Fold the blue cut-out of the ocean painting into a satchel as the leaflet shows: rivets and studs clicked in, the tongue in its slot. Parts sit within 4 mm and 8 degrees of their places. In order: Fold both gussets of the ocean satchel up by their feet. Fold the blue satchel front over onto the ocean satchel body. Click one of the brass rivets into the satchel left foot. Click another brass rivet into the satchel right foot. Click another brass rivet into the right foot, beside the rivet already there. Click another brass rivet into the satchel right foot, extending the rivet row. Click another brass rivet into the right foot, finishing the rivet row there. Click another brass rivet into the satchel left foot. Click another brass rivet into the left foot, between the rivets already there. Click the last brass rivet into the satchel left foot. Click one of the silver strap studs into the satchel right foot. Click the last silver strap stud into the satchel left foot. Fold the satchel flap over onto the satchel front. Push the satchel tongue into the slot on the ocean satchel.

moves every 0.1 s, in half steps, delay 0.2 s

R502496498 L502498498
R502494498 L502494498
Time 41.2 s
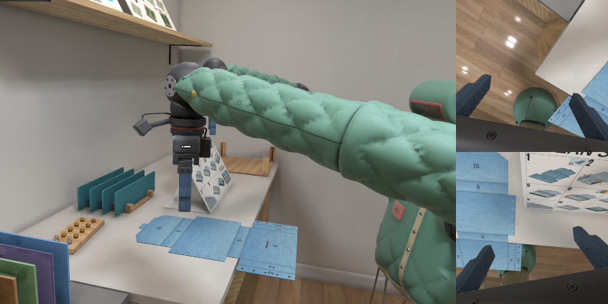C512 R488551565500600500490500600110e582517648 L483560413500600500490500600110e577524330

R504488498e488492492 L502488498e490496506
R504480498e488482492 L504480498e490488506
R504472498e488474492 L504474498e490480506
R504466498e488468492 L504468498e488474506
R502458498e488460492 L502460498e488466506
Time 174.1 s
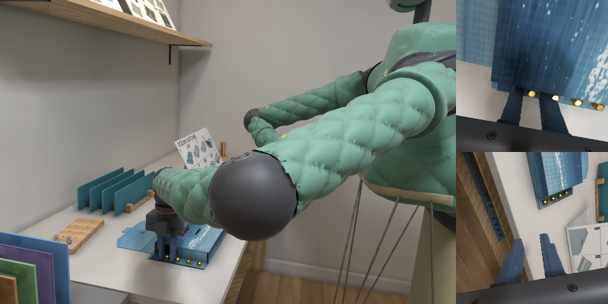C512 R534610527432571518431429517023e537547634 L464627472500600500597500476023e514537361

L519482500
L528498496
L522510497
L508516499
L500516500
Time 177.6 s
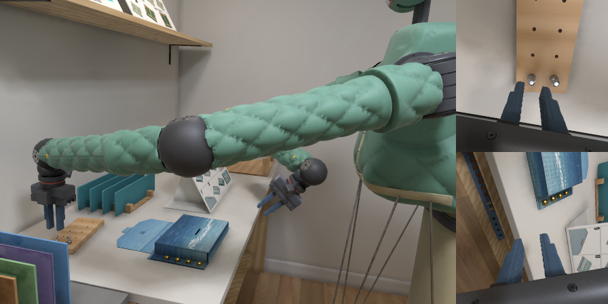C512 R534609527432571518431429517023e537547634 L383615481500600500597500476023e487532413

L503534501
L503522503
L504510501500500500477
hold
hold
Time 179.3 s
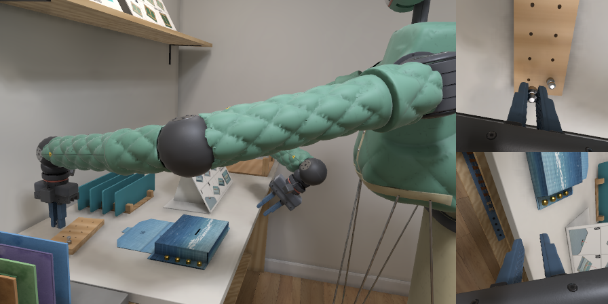C512 R534609527432571518431429517023e537547634 L389610485499600500597501476013e488530406

L610508566e506518498
L610510567e504520505
L614508571e502522512
L613506569e501524516
L610506566e499522522
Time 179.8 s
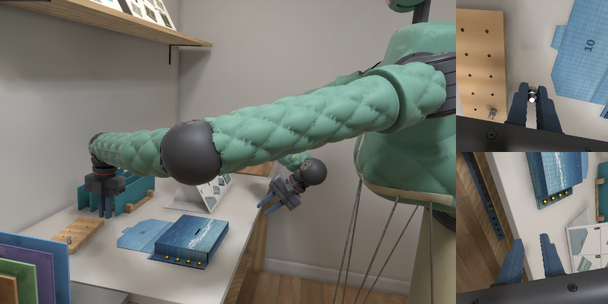C512 R534610527432571518431429517023e537547634 L418611503499600500597501476013e491533401

L610508568
L608508568
L608508566
L610508568
L609506564e495522546
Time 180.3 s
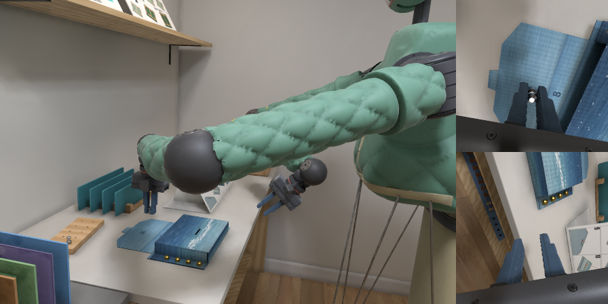C512 R534610527432571518431429517023e537547634 L448614522499600500597501476013e491539405

L594504556
L572502543
L543502525
hold
hold
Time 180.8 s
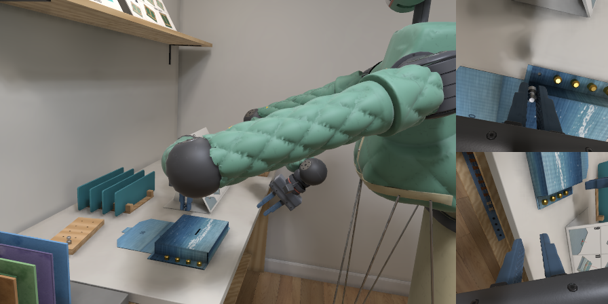C512 R534610527432571518431429517023e537547634 L472616536499600500597501476013e490543413

hold
hold
hold
L503516497
L502534495
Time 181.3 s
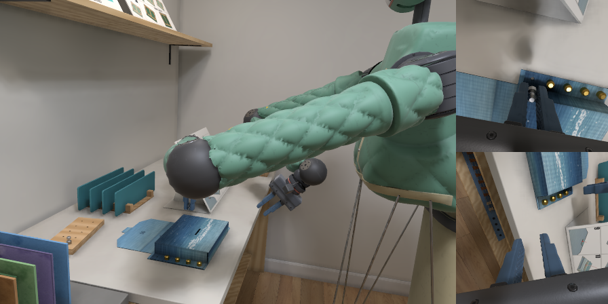C512 R534610527432571518431429517023e537547634 L472616537500600500597500476013e490543413

L502542495
L501538497
L502528499
L503518501
L503508501
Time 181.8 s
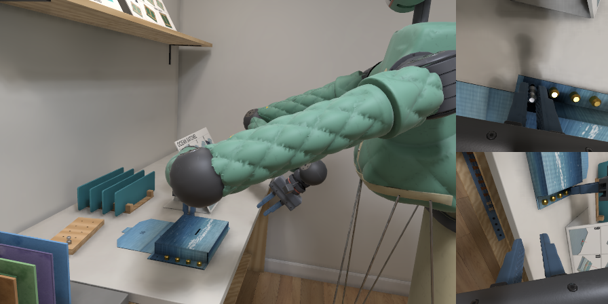C512 R534610527432571518431429517023e537547634 L472626536500600500597500476013e492548413

hold
hold
hold
L502496499
L502488499
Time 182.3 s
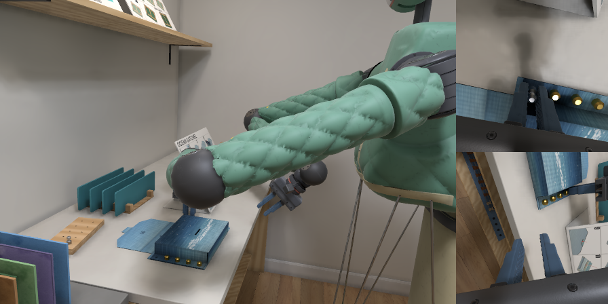C512 R534610527432571518431429517023e537547634 L472626536500600500597500476013e492548413

L503488501
L503492503
L505502502
L504508501e498502511
L502508499
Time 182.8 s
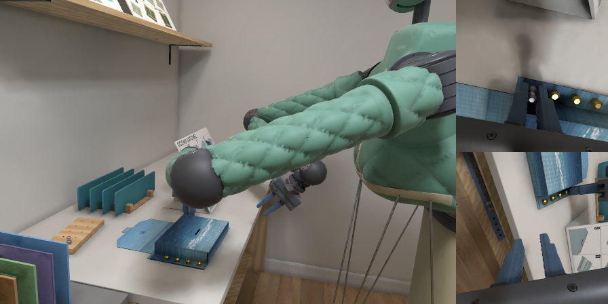C512 R534609527432571518431429517023e537547634 L473626536500600500597500476013e492548413

L500504500
hold
hold
L502498499
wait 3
L502498499500500500510
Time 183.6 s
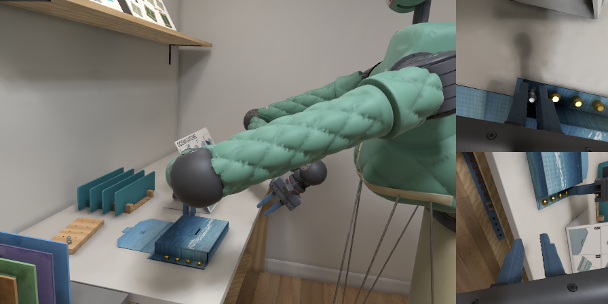C512 R534610527432571518431429517023e537547634 L473627536500600500597500476013e492548414

hold
hold
hold
L502492499
L502480499
L502470499
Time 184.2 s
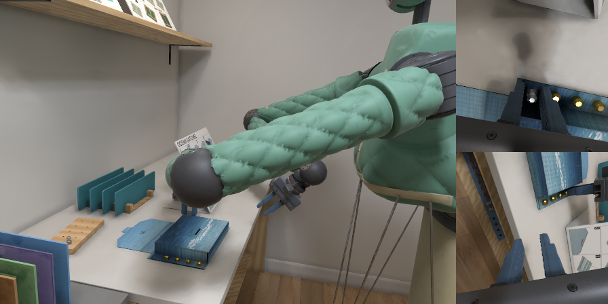C512 R534610527432571518431429517023e537547634 L473627536500600500597500476023e492548414

L502466499
L508470497
L521484495
L527500493
L517512494
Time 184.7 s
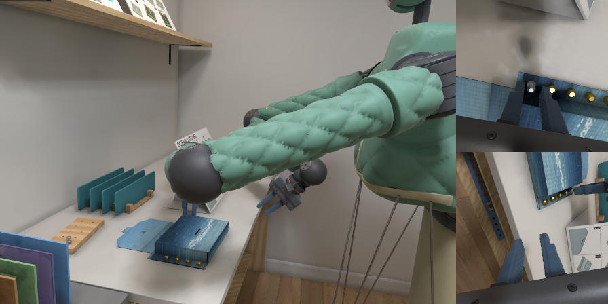C512 R534610527432571518431429517023e537547634 L474620536500600500597500476023e491545412

L506516498
L502516499
L502520499
L502524499
L502526499
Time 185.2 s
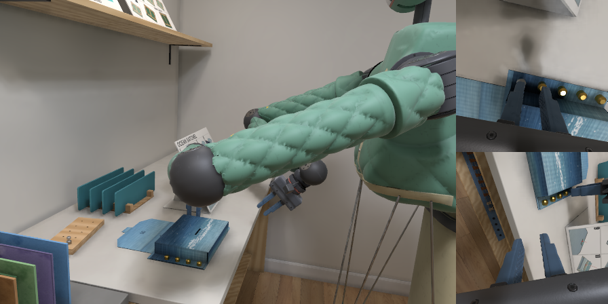C512 R534609527431571518432429517023e537547634 L476622535499600500597501476022e492546411

hold
hold
L503504501
L503480503
L501448502e489474506
